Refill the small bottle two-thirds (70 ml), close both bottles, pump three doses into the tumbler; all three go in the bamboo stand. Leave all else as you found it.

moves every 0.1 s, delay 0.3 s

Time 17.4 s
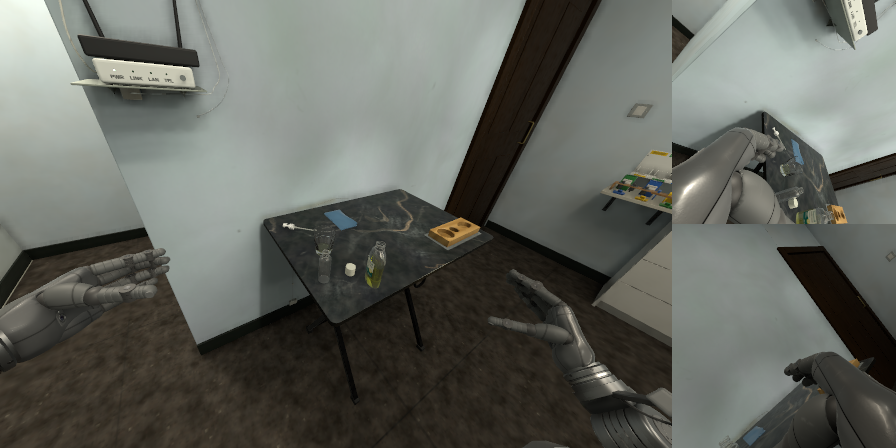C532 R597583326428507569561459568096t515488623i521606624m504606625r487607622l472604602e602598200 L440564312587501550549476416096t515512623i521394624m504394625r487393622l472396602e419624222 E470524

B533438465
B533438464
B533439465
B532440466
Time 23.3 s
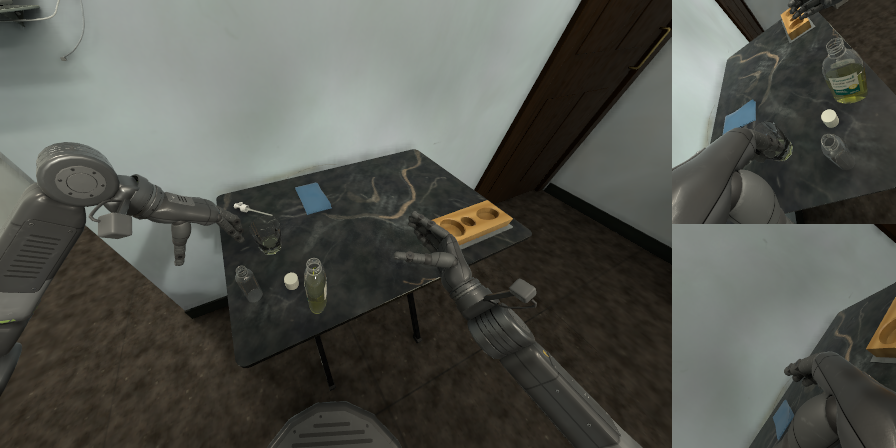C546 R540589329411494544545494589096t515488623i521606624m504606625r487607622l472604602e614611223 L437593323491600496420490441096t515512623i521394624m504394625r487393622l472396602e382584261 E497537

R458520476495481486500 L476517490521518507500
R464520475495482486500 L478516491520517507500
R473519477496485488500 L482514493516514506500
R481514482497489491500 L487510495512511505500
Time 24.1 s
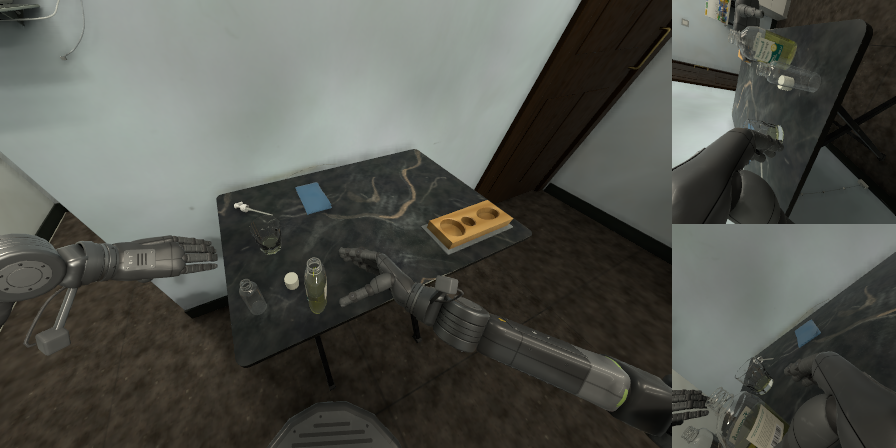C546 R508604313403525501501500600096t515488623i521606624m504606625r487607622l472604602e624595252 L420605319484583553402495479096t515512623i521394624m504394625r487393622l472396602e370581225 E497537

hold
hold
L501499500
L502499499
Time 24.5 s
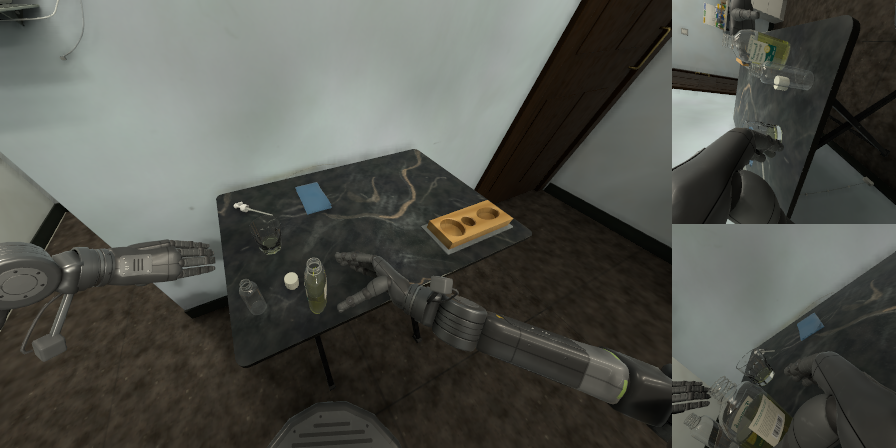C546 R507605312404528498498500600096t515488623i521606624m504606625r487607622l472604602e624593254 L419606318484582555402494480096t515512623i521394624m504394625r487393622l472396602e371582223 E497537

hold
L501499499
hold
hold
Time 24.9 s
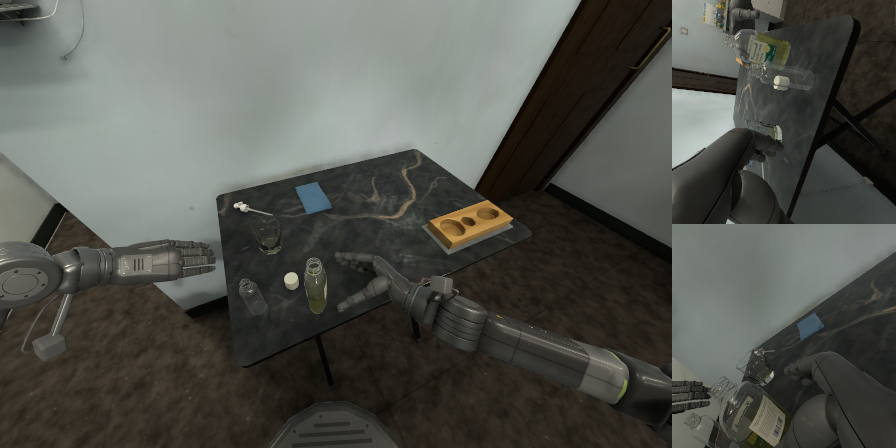C546 R507605312404528498498500600096t515488623i521606624m504606625r487607622l472604602e624593254 L419606318484582555402494480096t515512623i521394624m504394625r487393622l472396602e371582223 E497537

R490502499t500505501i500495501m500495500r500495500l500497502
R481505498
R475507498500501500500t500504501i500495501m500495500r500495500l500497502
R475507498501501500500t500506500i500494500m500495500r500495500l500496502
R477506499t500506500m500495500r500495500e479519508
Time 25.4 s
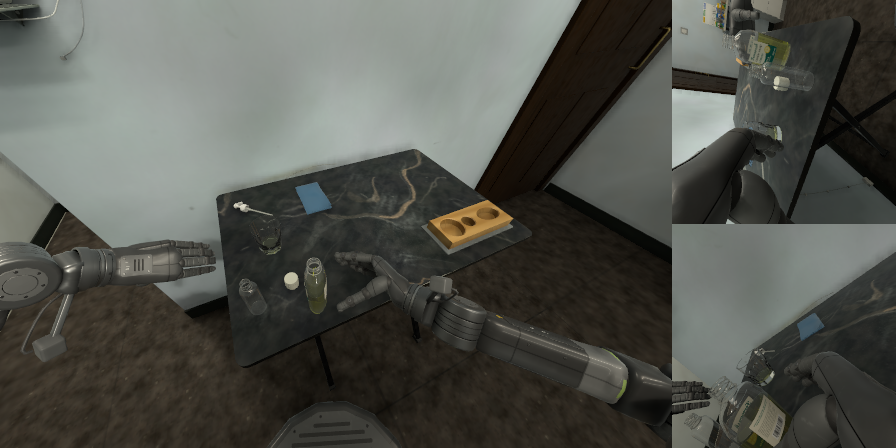C546 R506605312404528498498500600096t515489623i521605625m504605625r487606622l472604602e623594255 L419606318484582555402494480096t515512623i521394624m504394625r487393622l472396602e371582223 E497537

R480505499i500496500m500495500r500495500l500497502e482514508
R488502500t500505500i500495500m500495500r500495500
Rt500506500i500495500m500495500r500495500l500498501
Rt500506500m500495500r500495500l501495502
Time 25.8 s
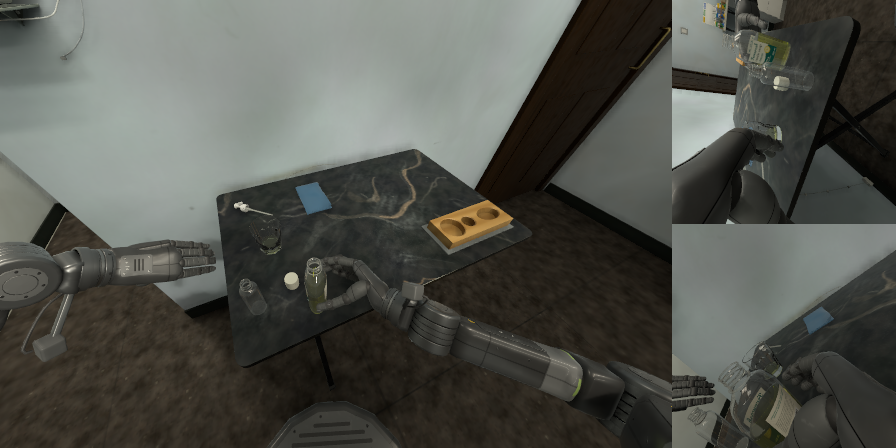C546 R496608311404528499499500600085t515497624i521596625m504598625r488598622l472599605e615603257 L419606318484582555402494480096t515512623i521394624m504394625r487393622l472396602e371582223 E497537

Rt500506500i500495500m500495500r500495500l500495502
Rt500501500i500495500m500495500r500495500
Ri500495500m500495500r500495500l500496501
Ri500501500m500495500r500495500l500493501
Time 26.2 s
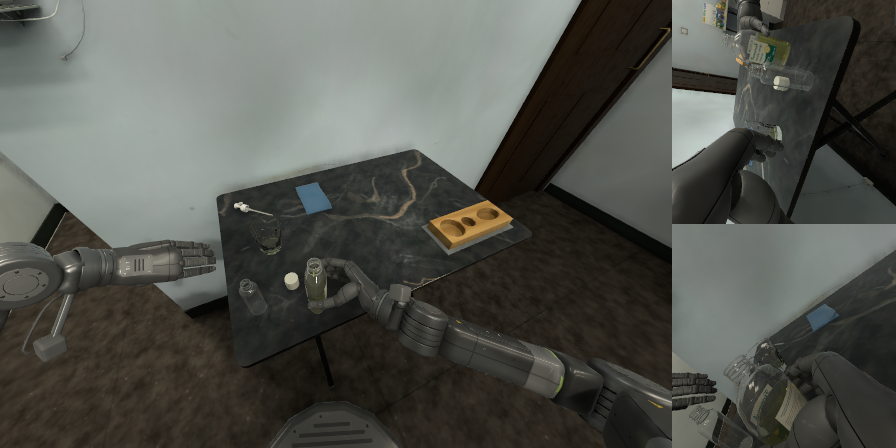C546 R493609311404528499499500600073t515503624i521591625m504592625r488592622l472595607e612605259 L419606318484582555402494480096t515512623i521394624m504394625r487393622l472396602e371582223 E497537

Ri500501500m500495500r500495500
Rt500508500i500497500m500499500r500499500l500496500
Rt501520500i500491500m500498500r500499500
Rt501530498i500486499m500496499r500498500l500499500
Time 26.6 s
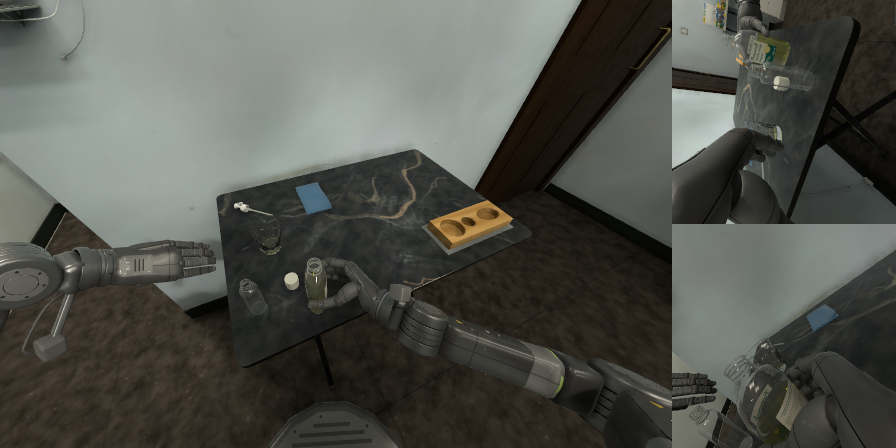C546 R493609311404528499499500600069t515503624i521586625m504587625r488587622l472588609e612605259 L419606318484582555402494480096t515512623i521394624m504394625r487393622l472396602e371582223 E497537

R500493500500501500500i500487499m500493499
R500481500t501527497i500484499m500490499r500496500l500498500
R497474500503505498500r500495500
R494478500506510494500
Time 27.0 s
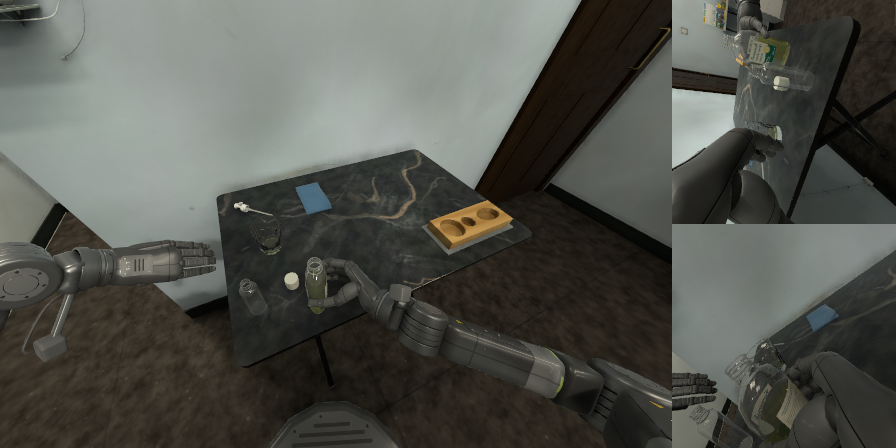C546 R493609311404528499499500600064t516507624i521585625m504587625r487587622l472584609e612605259 L419606318484582555402494480096t515512623i521394624m504394625r487393622l472396602e371582223 E497537

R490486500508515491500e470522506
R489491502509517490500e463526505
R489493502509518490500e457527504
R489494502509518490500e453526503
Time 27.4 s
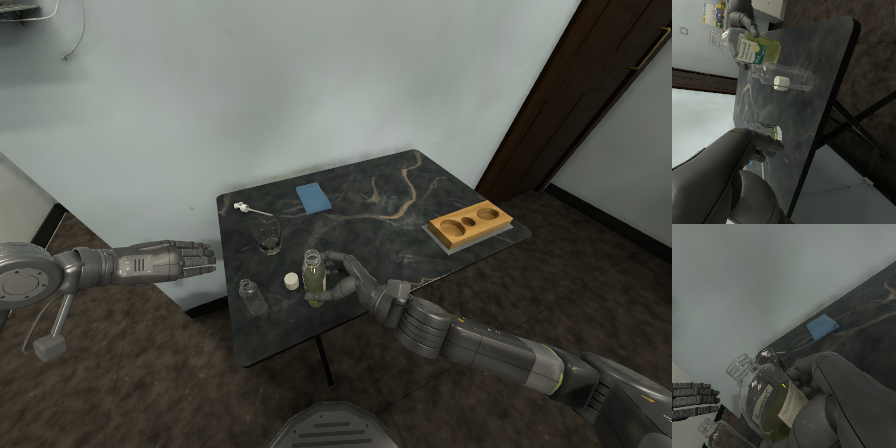C546 R491602312405531506506496600062t515508624i521584625m504586625r487587622l472582609e609606261 L419606318484582555402494480096t515512623i521394624m504394625r487393622l472396602e371582223 E497537

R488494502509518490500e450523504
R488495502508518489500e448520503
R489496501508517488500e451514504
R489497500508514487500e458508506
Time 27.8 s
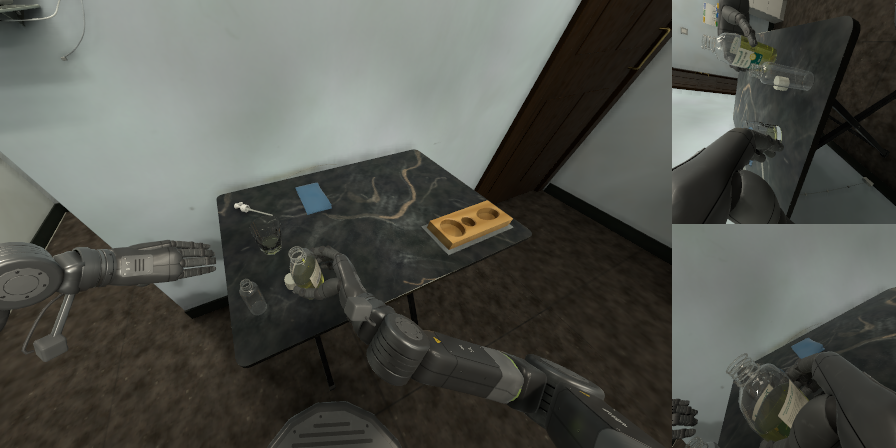C546 R487600314415541532527482595062t515508624i521584625m504586625r487587622l472582609e593616263 L419606318484582555402494480096t515512623i521394624m504394625r487393622l472396602e371582223 E497537

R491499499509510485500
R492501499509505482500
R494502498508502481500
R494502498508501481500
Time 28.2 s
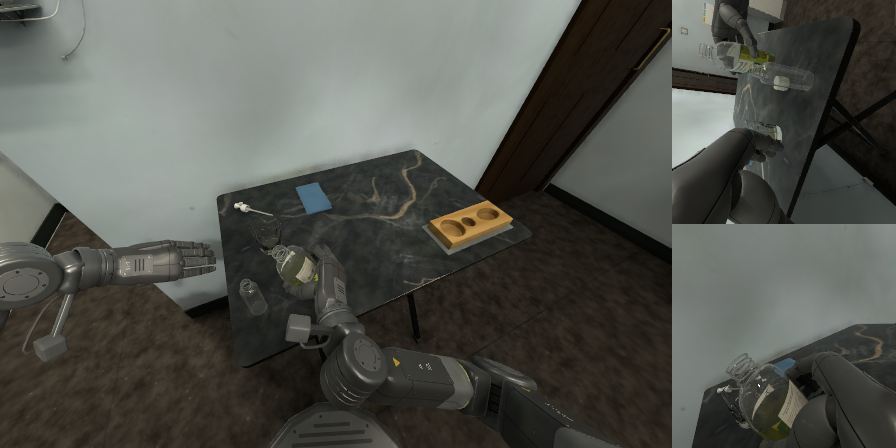C546 R483599315432549555543466584062t515508624i521584625m504586625r487587622l472582609e575622265 L419606318484582555402494480096t515512623i521394624m504394625r487393622l472396602e371582223 E497537

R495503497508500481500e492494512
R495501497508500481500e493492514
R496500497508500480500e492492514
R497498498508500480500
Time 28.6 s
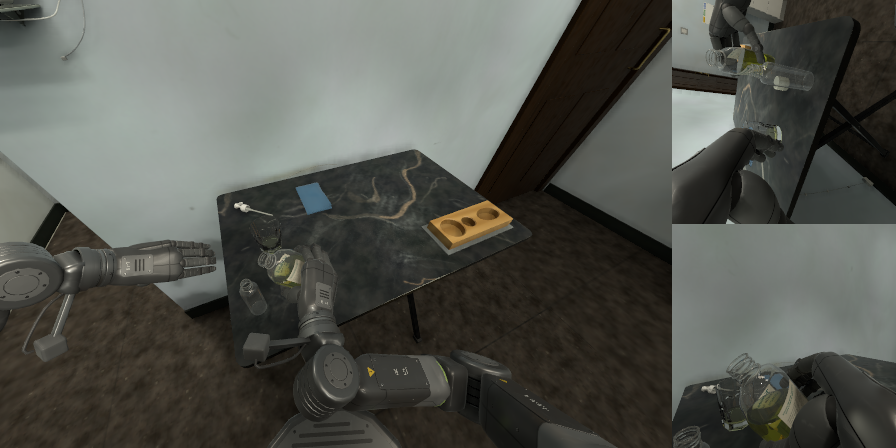C546 R481600315449557564537447576062t515508624i521584625m504586626r487587622l472582609e568622268 L419606318484582555402494480096t515512623i521394624m504394625r487393622l472396602e371582223 E497537

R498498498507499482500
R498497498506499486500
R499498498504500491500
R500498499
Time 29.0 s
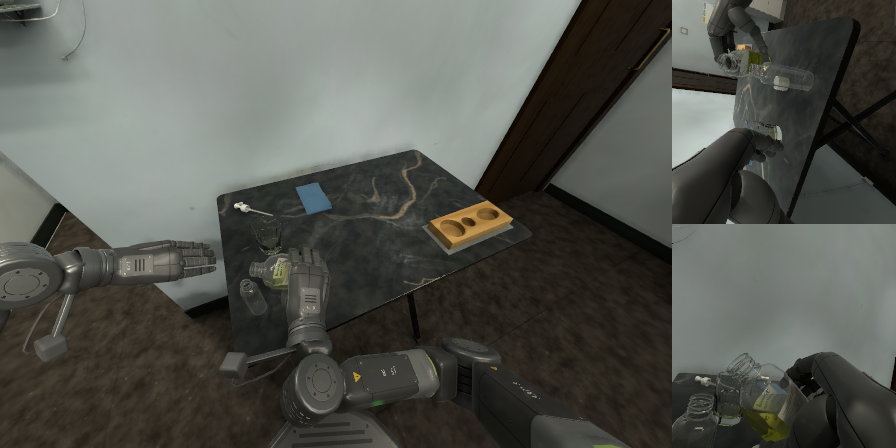C546 R480601315465561571520431570062t516508624i521584625m504586626r487586622l472582609e565619273 L419606318484582555402494480096t515512623i521394624m504394625r487393622l472396602e371582223 E497537

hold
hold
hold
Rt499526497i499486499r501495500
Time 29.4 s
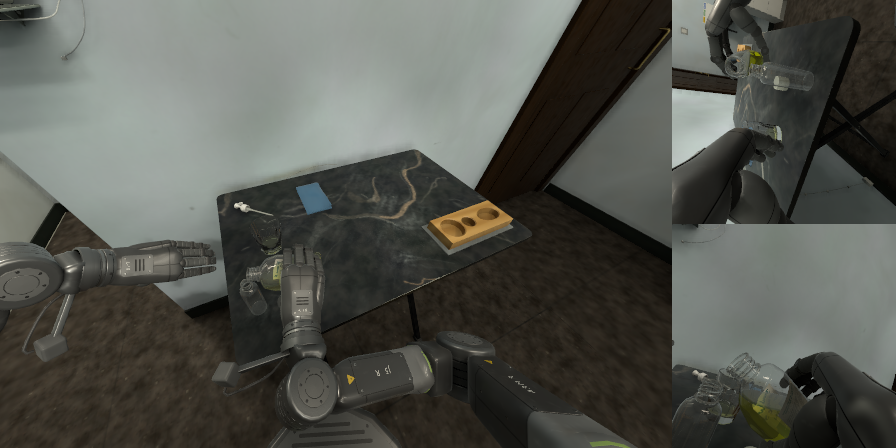C546 R479601314473561574510425566062t516508624i521584625m504586626r487586622l472582609e563618275 L419606318484582555402494480096t515512623i521394624m504394625r487393622l472396602e371582223 E497537

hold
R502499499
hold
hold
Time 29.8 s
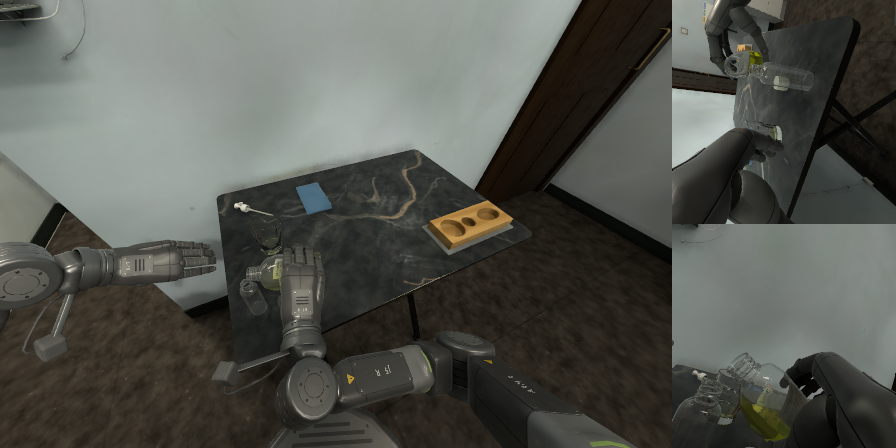C546 R479601314473561574510425566062t516508624i521584625m504586626r487586622l472582609e563618275 L419606318484582555402494480096t515512623i521394624m504394625r487393622l472396602e371582223 E497537

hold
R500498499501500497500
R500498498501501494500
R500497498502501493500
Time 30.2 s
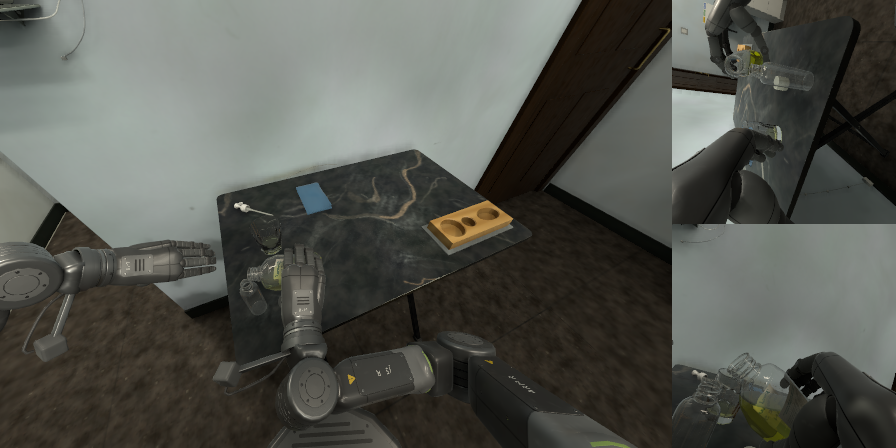C546 R479601314473561574510425566062t515508624i520584625m504586626r488586622l472582609e564618275 L419606318484582555402494480096t515512623i521394624m504394625r487393622l472396602e371582223 E497537

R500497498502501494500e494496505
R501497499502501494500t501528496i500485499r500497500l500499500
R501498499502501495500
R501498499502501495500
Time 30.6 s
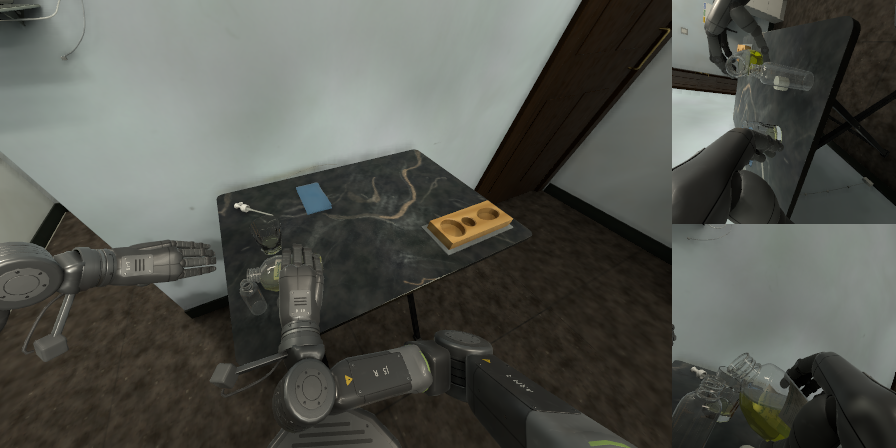C546 R479601314478562575506424565062t515508624i520584625m504586626r488586622l472582609e562617276 L419606318484582555402494480096t515512623i521394624m504394625r487393622l472396602e371582223 E497537

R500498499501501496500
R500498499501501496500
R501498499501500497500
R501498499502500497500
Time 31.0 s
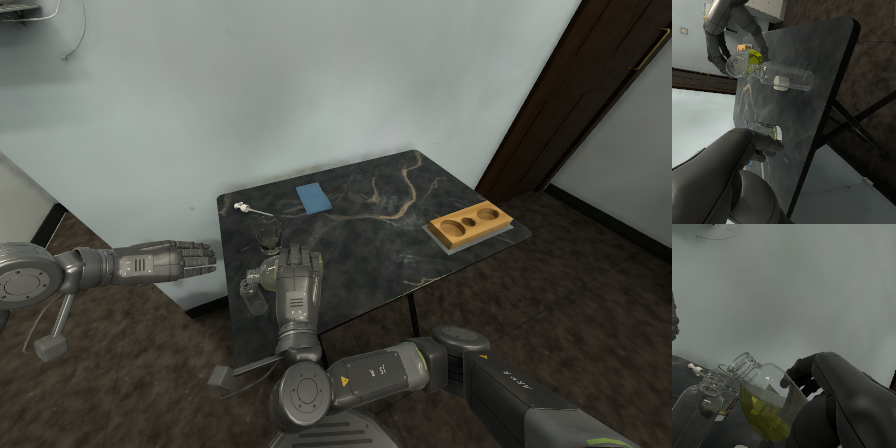C546 R480600314483561577501422562062t516508624i521584625m504586626r487586622l472581609e561616277 L419606318484582555402494480096t515512623i521394624m504394625r487393622l472396602e371582223 E497537

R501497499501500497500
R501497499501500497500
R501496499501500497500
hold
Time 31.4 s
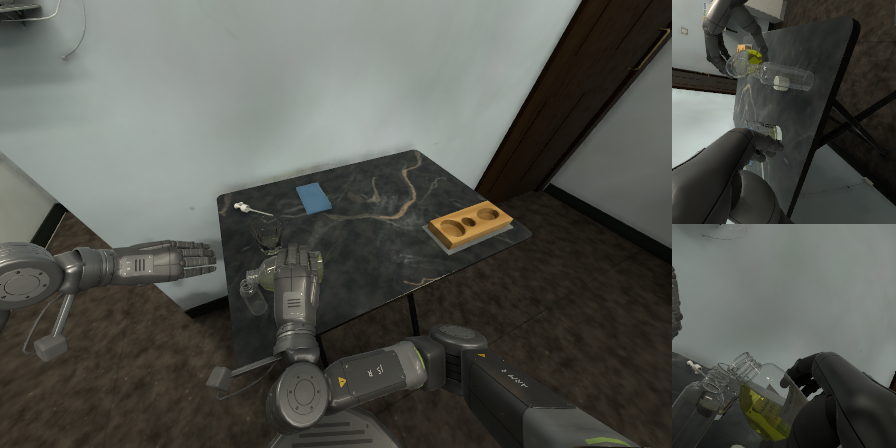C546 R480600314486561578498421561062t516508624i521584625m504586626r487586622l472581609e560616278 L419606318484582555402494480096t515512623i521394624m504394625r487393622l472396602e371582223 E497537

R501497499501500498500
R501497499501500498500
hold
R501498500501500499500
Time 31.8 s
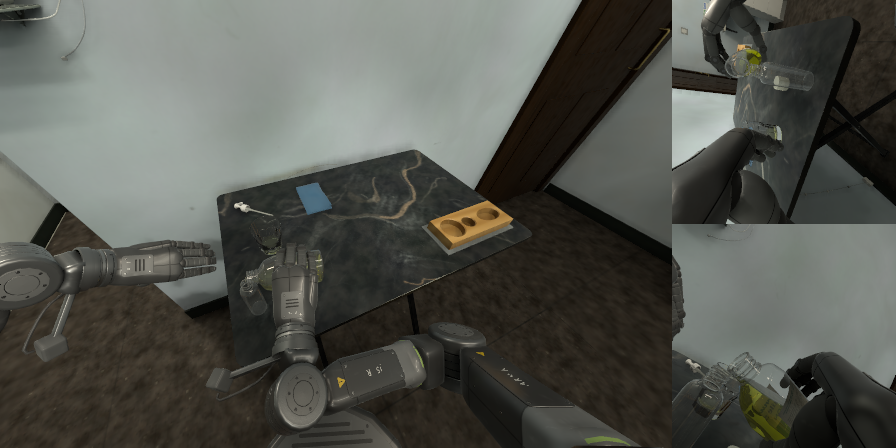C546 R480599314489560579495420560062t516508624i521584625m504586626r487586622l472581609e560615278 L419606318484582555402494480096t515512623i521394624m504394625r487393622l472396602e371582223 E497537

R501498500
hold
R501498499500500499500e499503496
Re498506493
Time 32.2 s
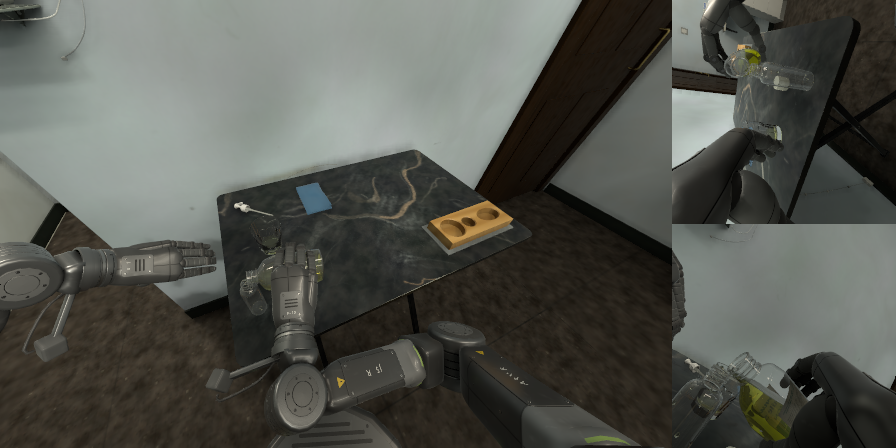C546 R480599314490560580493420559062t516508624i521584625m504586626r487586622l472581609e560615279 L419606318484582555402494480096t515512623i521394624m504394625r487393622l472396602e371582223 E497537

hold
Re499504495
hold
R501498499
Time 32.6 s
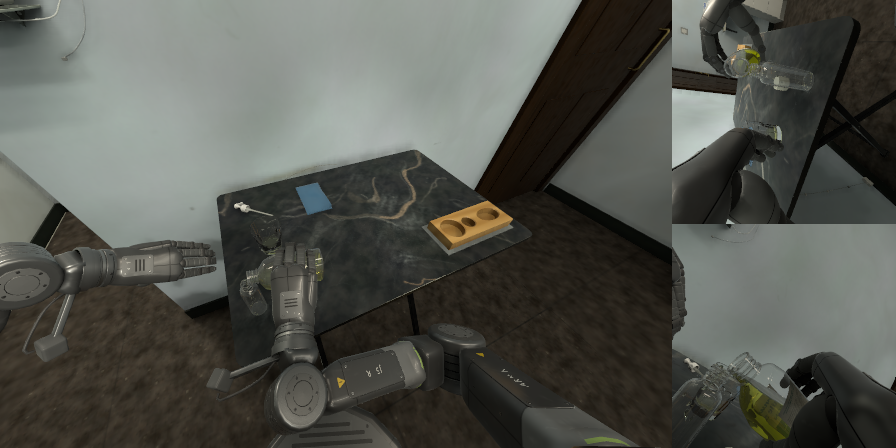C546 R480599314491560580492420559062t516508624i521584625m504586626r487586622l472581609e560616277 L419606318484582555402494480096t515512623i521394624m504394625r487393622l472396602e371582223 E497537

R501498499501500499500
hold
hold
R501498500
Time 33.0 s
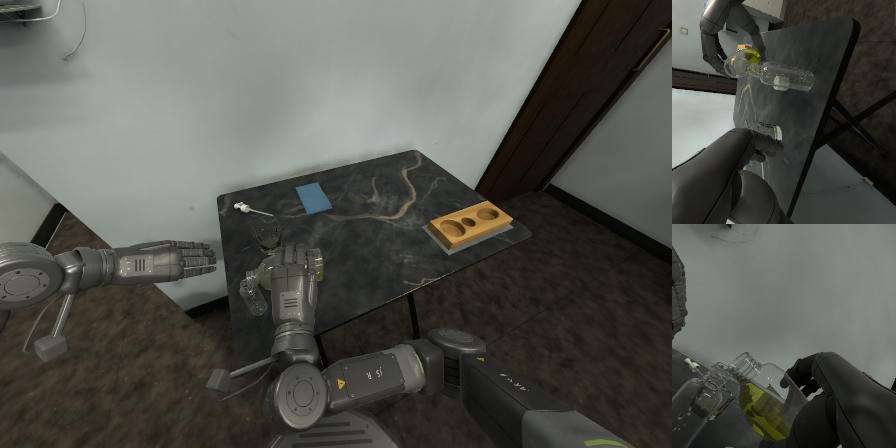C546 R480599314491560580492420559061t516508624i521584625m504586626r487586622l472581609e560617276 L419606318484582555402494480096t515512623i521394624m504394625r487393622l472396602e371582223 E497537

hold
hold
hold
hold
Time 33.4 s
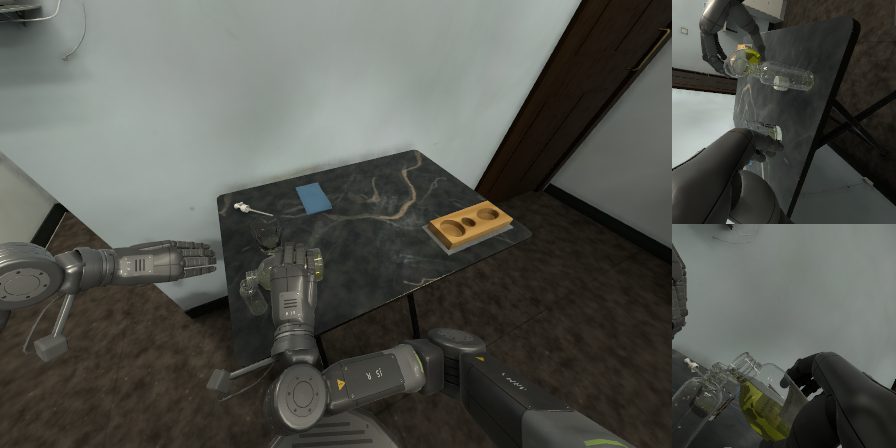C546 R480599314491559580491419559061t516508624i521584625m504586626r487586622l472581609e560617276 L419606318484582555402494480096t515512623i521394624m504394625r487393622l472396602e371582223 E497537

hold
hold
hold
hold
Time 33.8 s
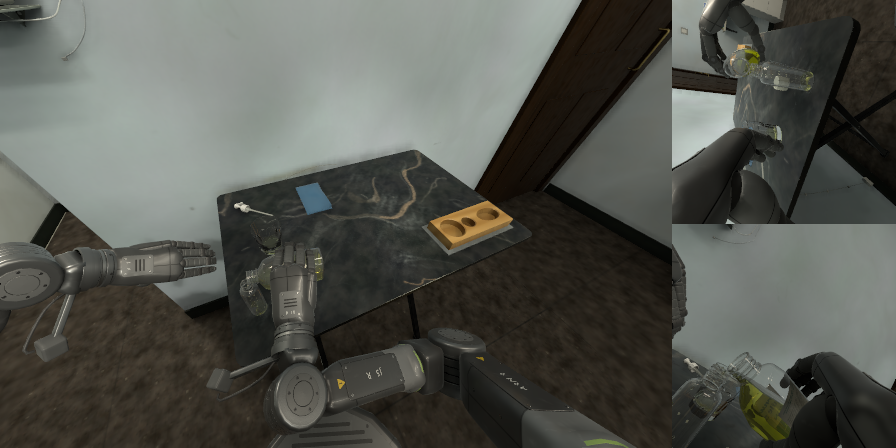C546 R480598314491559580491419559061t516508624i521584625m504586626r487586622l472581609e560617276 L419606318484582555402494480096t515512623i521394624m504394625r487393622l472396602e371582223 E497537

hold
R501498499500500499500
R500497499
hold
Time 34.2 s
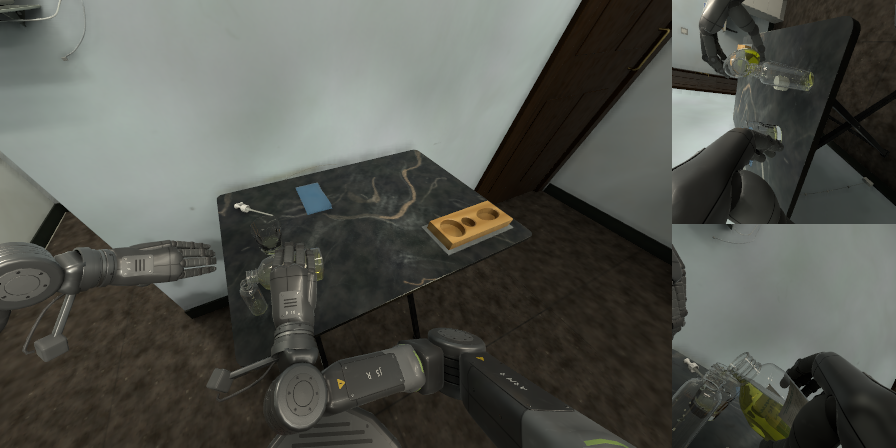C546 R480598314491559580491419559061t516508624i521584625m504586626r487586622l472581609e560617276 L419606318484582555402494480096t515512623i521394624m504394625r487393622l472396602e371582223 E497537

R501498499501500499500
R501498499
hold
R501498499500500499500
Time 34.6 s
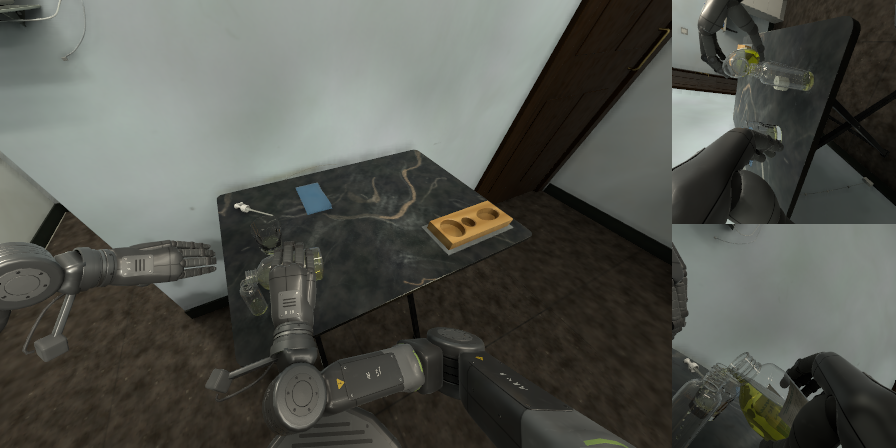C546 R479598314492559580490420559061t516508624i521584625m504586626r487586622l472581609e559617277 L419606318484582555402494480096t515512623i521394624m504394625r487393622l472396602e371582223 E497537

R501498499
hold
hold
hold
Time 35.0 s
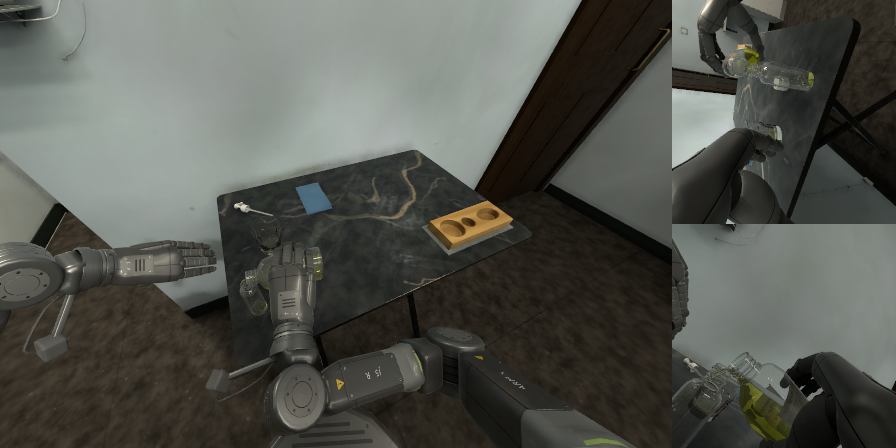C546 R480598314493559581489419558061t516509624i521584625m504586626r487586622l472581609e559616277 L419606318484582555402494480096t515512623i521394624m504394625r487393622l472396602e371582223 E497537

hold
hold
R501498500501500499500
hold
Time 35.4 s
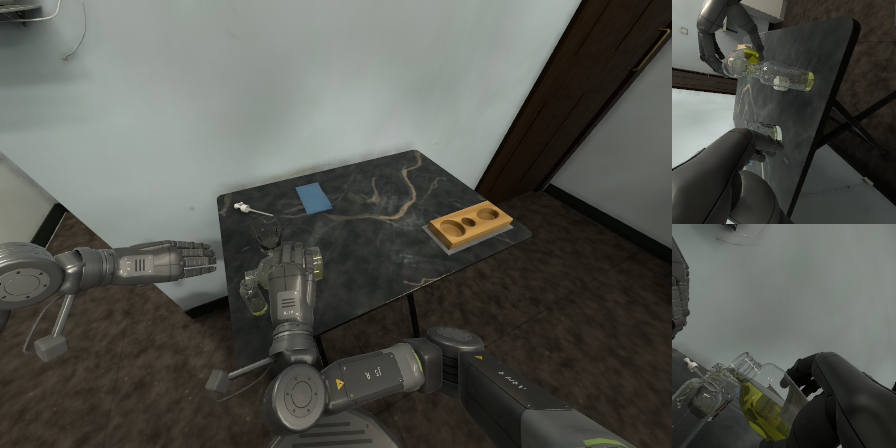C546 R480598314493559581489419558061t516509624i521584625m504586626r487586622l472581609e559616277 L419606318484582555402494480096t515512623i521394624m504394625r487393622l472396602e371582223 E497537

hold
hold
hold
hold
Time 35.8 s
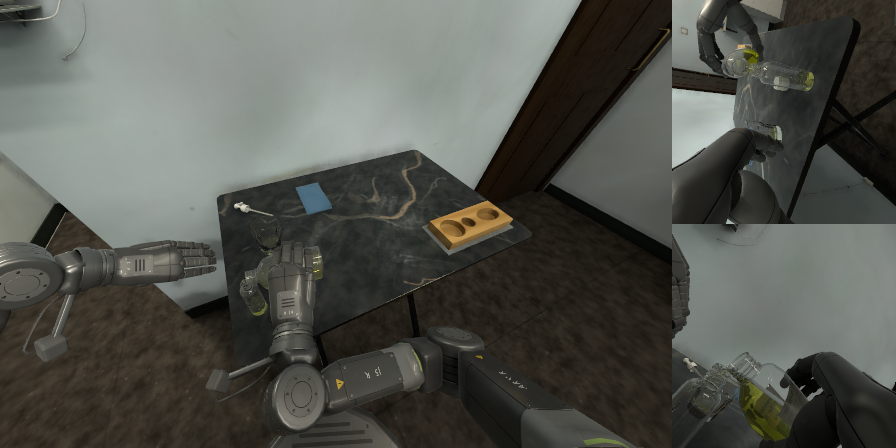C546 R480597314493558581488419557061t516509624i521584625m504586626r487586622l472581609e559616277 L419606318484582555402494480096t515512623i521394624m504394625r487393622l472396602e371582223 E497537

hold
hold
hold
hold
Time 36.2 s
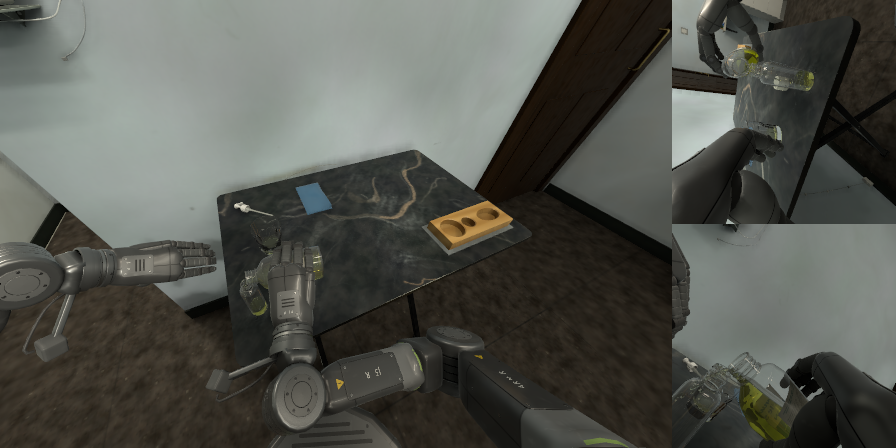C546 R480597314493558581488419557061t516509624i521584625m504586626r487586622l472581609e559616277 L419606318484582555402494480096t515512623i521394624m504394625r487393622l472396602e371582223 E497537

hold
R502498499
hold
hold
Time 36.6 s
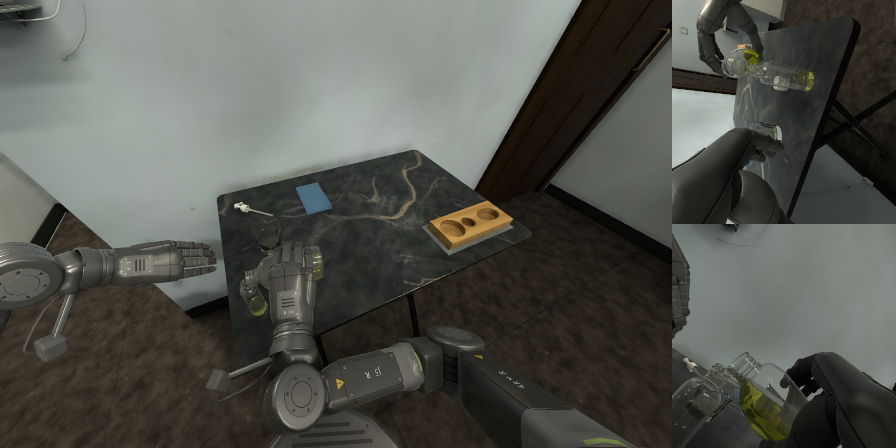C546 R480597314493558581488419557061t516509624i521584625m504586626r487586622l472581609e559616277 L419606318484582555402494480096t515512623i521394624m504394625r487393622l472396602e371582223 E497537

R501499499500500499500
hold
hold
R500498499
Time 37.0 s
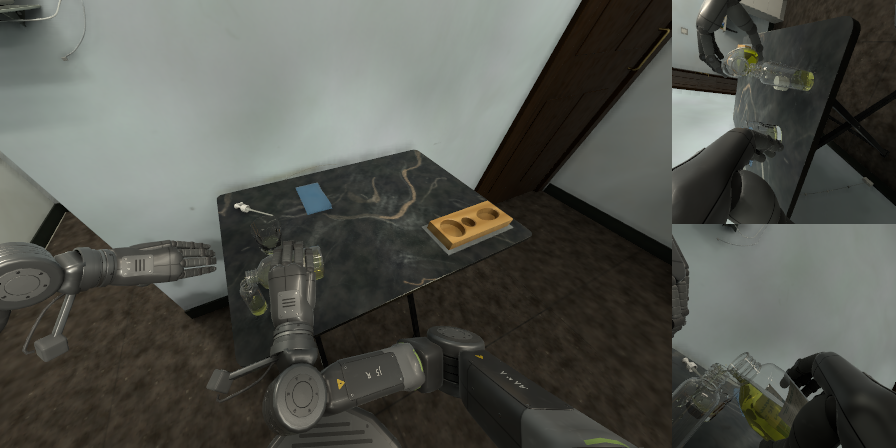C546 R480597314493558581488419557061t516509624i521584625m504586626r487586622l472581609e559616277 L419606318484582555402494480096t515512623i521394624m504394625r487393622l472396602e371582223 E497537

hold
hold
hold
hold
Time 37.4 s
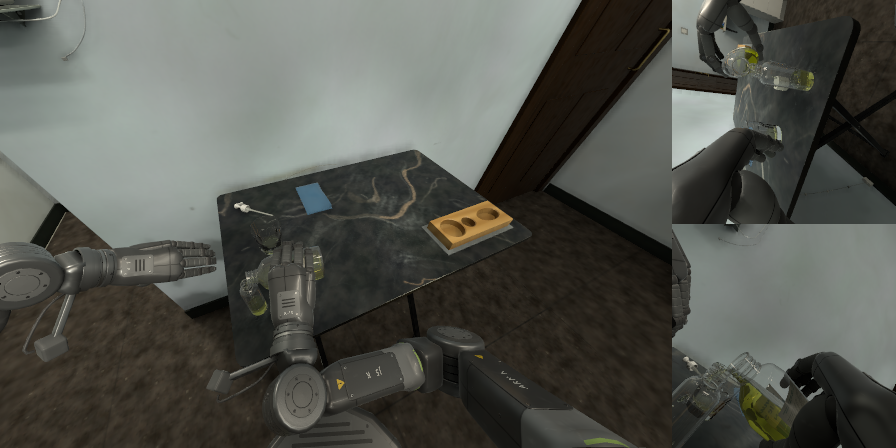C546 R480597314494558581487419557061t516509624i521584625m504586626r487586622l472581609e559616277 L419606318484582555402494480096t515512623i521394624m504394625r487393622l472396602e371582223 E497537

hold
R501498500
R501498500500500499500
hold
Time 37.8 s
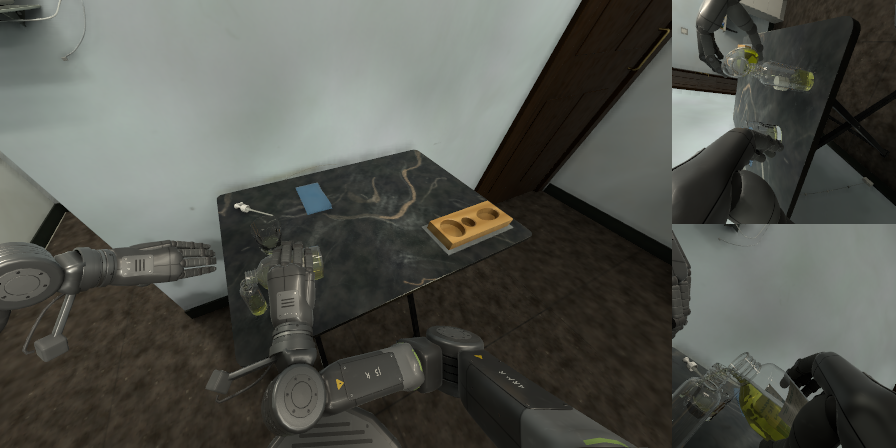C546 R480597314494558581487419557061t516509624i521584625m504586626r487586622l472581609e559616277 L419606318484582555402494480096t515512623i521394624m504394625r487393622l472396602e371582223 E497537

hold
hold
hold
hold
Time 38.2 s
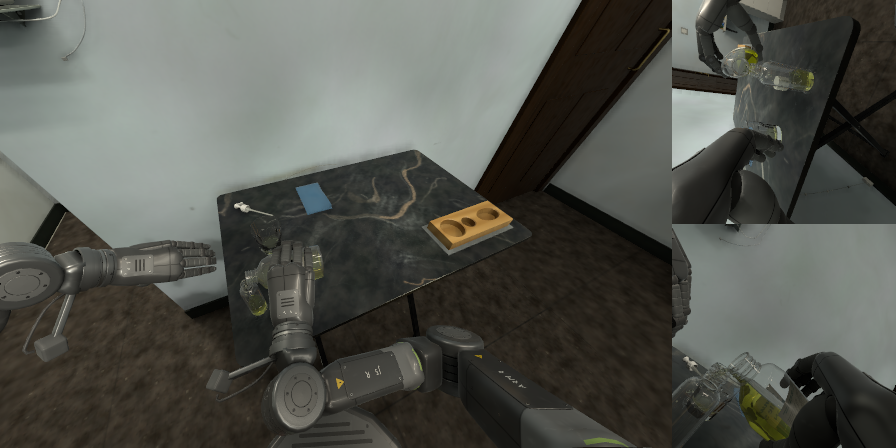C546 R480597314494558581487419557061t516509624i521584625m504586626r487586622l472581609e559616277 L419606318484582555402494480096t515512623i521394624m504394625r487393622l472396602e371582223 E497537

hold
hold
hold
R501498499501500500500
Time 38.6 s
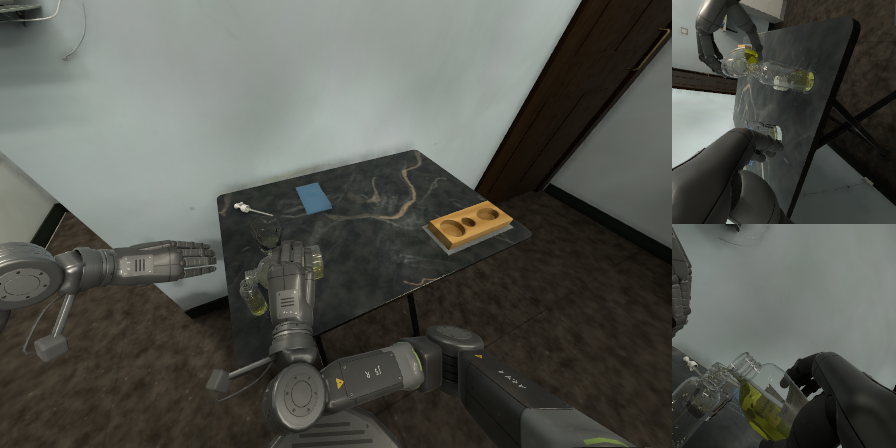C546 R480597314494558581487419557061t516509624i521584625m504586626r487586622l472581609e559616277 L419606318484582555402494480096t515512623i521394624m504394625r487393622l472396602e371582223 E497537

hold
R502498499501500499500
R501498499501500499500
R501498499
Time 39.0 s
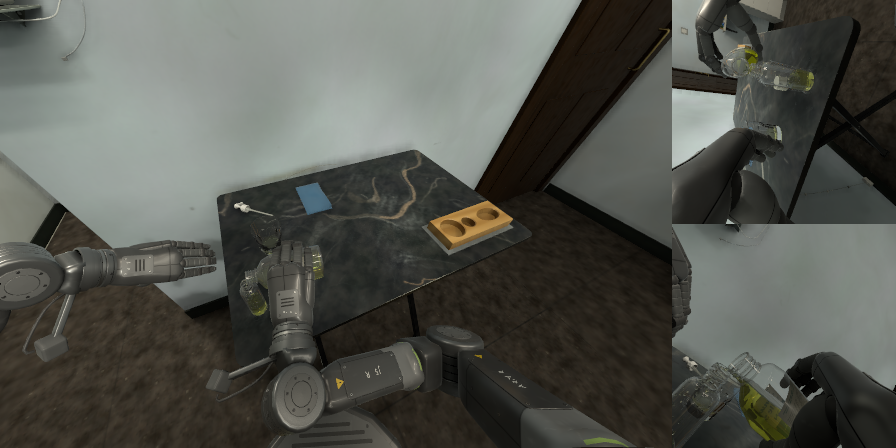C546 R480597314494558581487419557061t516509624i521584625m504586626r487586622l472581609e559616277 L419606318484582555402494480096t515512623i521394624m504394625r487393622l472396602e371582223 E497537

hold
R501498499
R501498499500500499500
hold
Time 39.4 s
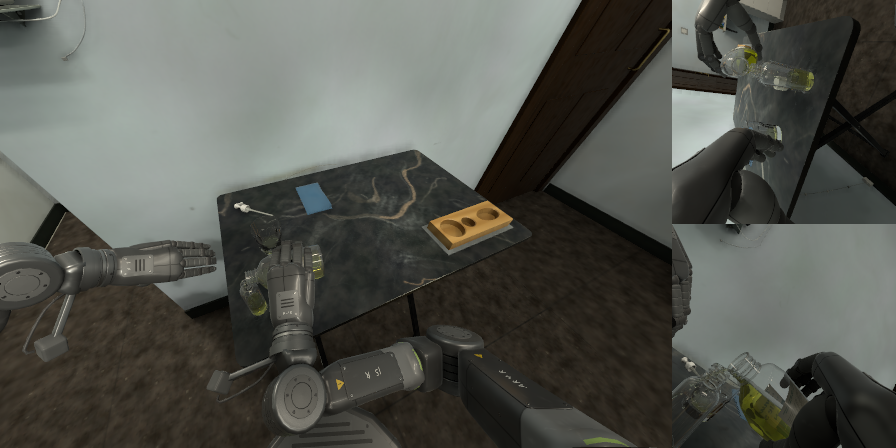C546 R480597314495557582486418556061t516509624i521584625m504586626r487586622l472581609e559616278 L419606318484582555402494480096t515512623i521394624m504394625r487393622l472396602e371582223 E497537

hold
hold
hold
hold
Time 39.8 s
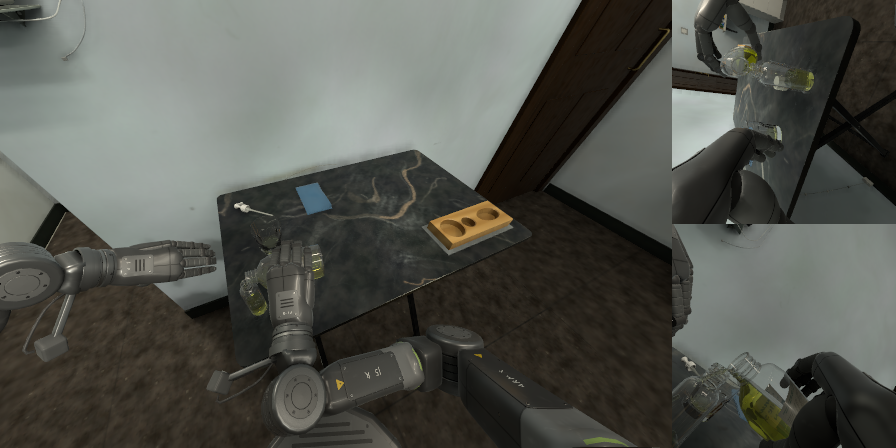C546 R480597314496557582485419556061t516509624i521584625m504586626r487586622l472581609e559616278 L419606318484582555402494480096t515512623i521394624m504394625r487393622l472396602e371582223 E497537

hold
R501498499501500500500
hold
hold
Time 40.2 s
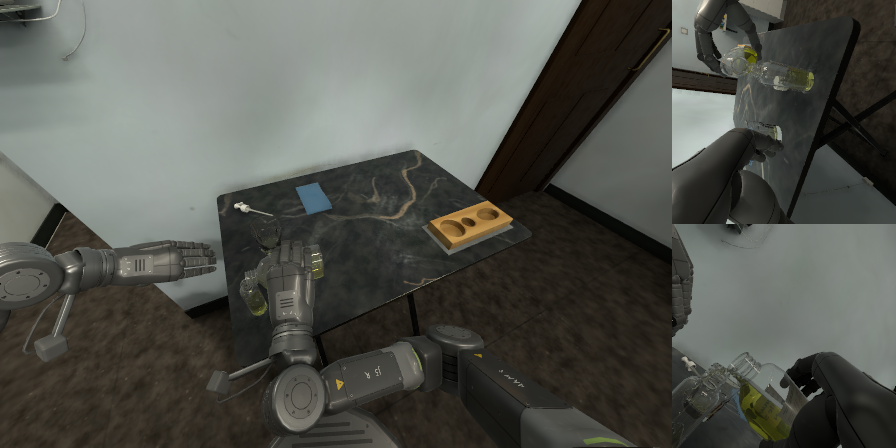C546 R480597314496557582485419556061t516509624i521584625m504586626r487586622l472581609e559616278 L419606318484582555402494480096t515512623i521394624m504394625r487393622l472396602e371582223 E497537

R501499500500500499500
hold
hold
R501498499
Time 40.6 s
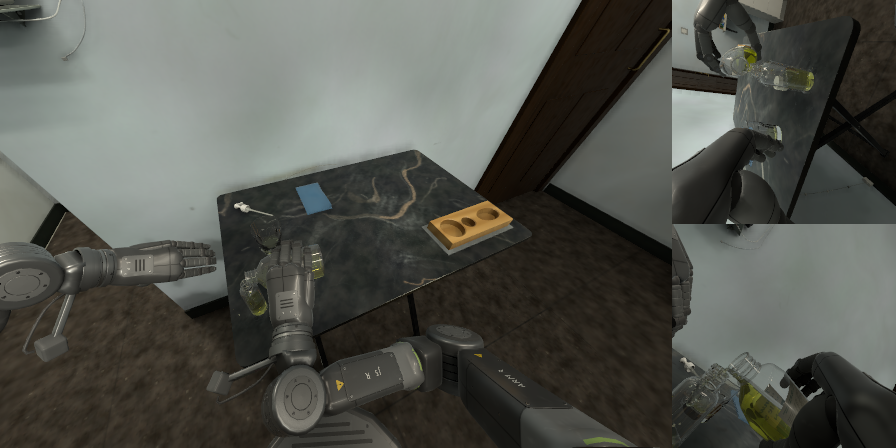C546 R480596314496557582485418555061t516509624i521584625m504586626r487586622l472581609e559616278 L419606318484582555402494480096t515512623i521394624m504394625r487393622l472396602e371582223 E497537

hold
hold
hold
hold
